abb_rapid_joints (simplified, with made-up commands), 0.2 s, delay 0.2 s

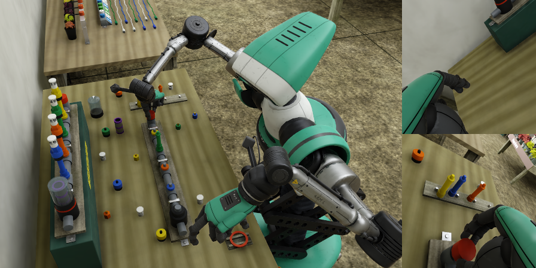R joints 144 45 -125 103 99 -115 162, 497 -301 82, 1 -4 -100, -43 -90 4, 26, tips 14 25 124, 24 66 125, 5 66 125, -10 43 56, -22 42 51. L joints 52 97 9 111 98 -93 22, 444 399 273, 0 0 -100, -100 0 0, 96, tips 15 12 123, 24 -105 124, 6 -106 125, -10 -40 66, -21 -39 59. Torso joints 116. Base. Camera 612 865 1001, -19 -72 -67, -96 27 -1
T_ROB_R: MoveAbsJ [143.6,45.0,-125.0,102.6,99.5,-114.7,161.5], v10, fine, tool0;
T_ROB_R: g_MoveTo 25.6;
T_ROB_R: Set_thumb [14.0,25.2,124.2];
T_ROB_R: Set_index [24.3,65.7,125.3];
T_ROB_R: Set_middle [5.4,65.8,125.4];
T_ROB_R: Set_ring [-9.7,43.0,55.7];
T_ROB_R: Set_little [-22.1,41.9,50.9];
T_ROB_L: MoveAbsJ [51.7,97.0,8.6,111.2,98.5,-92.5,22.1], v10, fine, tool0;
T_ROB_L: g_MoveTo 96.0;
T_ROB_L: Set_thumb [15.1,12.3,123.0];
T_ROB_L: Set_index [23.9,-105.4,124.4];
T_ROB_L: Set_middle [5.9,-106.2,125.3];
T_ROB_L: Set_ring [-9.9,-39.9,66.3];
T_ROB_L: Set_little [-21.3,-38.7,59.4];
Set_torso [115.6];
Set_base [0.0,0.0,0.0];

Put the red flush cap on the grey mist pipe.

T_ROB_R: MoveAbsJ [143.9,45.2,-124.8,103.0,99.0,-114.7,161.3], v20, fine, tool0;
T_ROB_R: g_MoveTo 13.9;
T_ROB_R: Set_thumb [13.8,24.0,124.3];
T_ROB_R: Set_index [24.8,66.1,125.5];
T_ROB_R: Set_middle [5.4,66.9,125.5];
T_ROB_R: Set_ring [-9.8,42.7,55.7];
T_ROB_R: Set_little [-21.8,41.9,50.7];
T_ROB_L: MoveAbsJ [52.0,96.6,8.4,111.3,98.2,-92.8,22.1], v10, fine, tool0;
T_ROB_L: Set_thumb [15.0,12.0,123.1];
T_ROB_L: Set_index [23.1,-105.7,124.2];
T_ROB_L: Set_middle [6.0,-106.2,125.3];
T_ROB_L: Set_ring [-10.0,-40.0,66.2];
T_ROB_L: Set_little [-21.0,-38.7,59.3];
Set_base [0.0,-0.1,0.0];
